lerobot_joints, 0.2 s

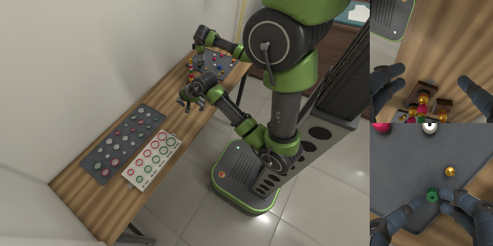R joints -5 10 91 -32 -77 -125, 571 -234 866, 0 1 -100, -66 75 0, 22, tips 0 -20 146, 12 19 147, -12 19 147. L joints -12 -25 135 -12 -69 -140, 376 144 936, 10 -25 -96, 93 37 0, 71, tips 0 45 145, 12 -43 146, -12 -43 147. Torso joints 683. Base. Camera 29 603 1629, 38 -42 -82, -82 -57 -8
{"right_j1.pos": -5.0, "right_j2.pos": 9.7, "right_j3.pos": 91.4, "right_j4.pos": -31.8, "right_j5.pos": -76.6, "right_j6.pos": -125.4, "right_grip.pos": 17, "right_thumb_x.pos": 0.0, "right_thumb_y.pos": -20.1, "right_thumb_z.pos": 145.9, "right_index_x.pos": 11.5, "right_index_y.pos": 18.7, "right_index_z.pos": 146.7, "right_middle_x.pos": -11.5, "right_middle_y.pos": 19.0, "right_middle_z.pos": 146.7, "left_j1.pos": -12.5, "left_j2.pos": -24.9, "left_j3.pos": 135.0, "left_j4.pos": -11.5, "left_j5.pos": -68.8, "left_j6.pos": -140.1, "left_grip.pos": 56, "left_thumb_x.pos": 0.0, "left_thumb_y.pos": 45.0, "left_thumb_z.pos": 145.3, "left_index_x.pos": 11.5, "left_index_y.pos": -43.5, "left_index_z.pos": 146.4, "left_middle_x.pos": -11.5, "left_middle_y.pos": -43.3, "left_middle_z.pos": 146.9, "t1.pos": 683.3, "forward.pos": 0.0, "left.pos": 0.0, "turn_left.pos": 0.0}

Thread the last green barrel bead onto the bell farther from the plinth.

{"right_j1.pos": -5.1, "right_j2.pos": 9.8, "right_j3.pos": 89.5, "right_j4.pos": -32.0, "right_j5.pos": -75.2, "right_j6.pos": -124.5, "right_grip.pos": 18, "right_thumb_x.pos": 0.0, "right_thumb_y.pos": -19.3, "right_thumb_z.pos": 145.9, "right_index_x.pos": 11.5, "right_index_y.pos": 19.1, "right_index_z.pos": 146.8, "right_middle_x.pos": -11.5, "right_middle_y.pos": 19.4, "right_middle_z.pos": 146.7, "left_j1.pos": -12.5, "left_j2.pos": -24.9, "left_j3.pos": 135.0, "left_j4.pos": -11.5, "left_j5.pos": -68.8, "left_j6.pos": -140.1, "left_grip.pos": 57, "left_thumb_x.pos": 0.0, "left_thumb_y.pos": 44.6, "left_thumb_z.pos": 145.2, "left_index_x.pos": 11.5, "left_index_y.pos": -43.2, "left_index_z.pos": 146.4, "left_middle_x.pos": -11.5, "left_middle_y.pos": -43.2, "left_middle_z.pos": 146.8, "t1.pos": 683.2, "forward.pos": 0.0, "left.pos": 0.0, "turn_left.pos": 0.0}
